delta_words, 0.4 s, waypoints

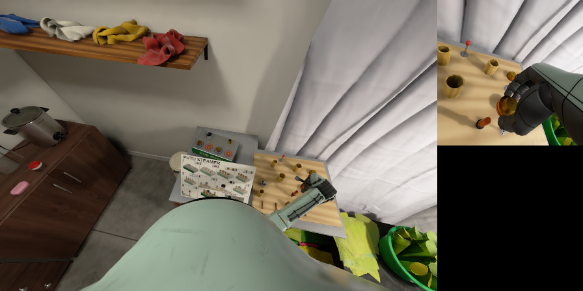R 525 831 326, 1 100 -1, 70 0 72, 41, tips 20 25 149, 31 85 150, 8 85 150, -13 51 68. Base. Camera 1747, 2 80 60, 100 -2 0

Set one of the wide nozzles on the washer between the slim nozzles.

R left 102 up 9 away 113 ccw 23 close 15t501518497i499491499m500490497r500500500
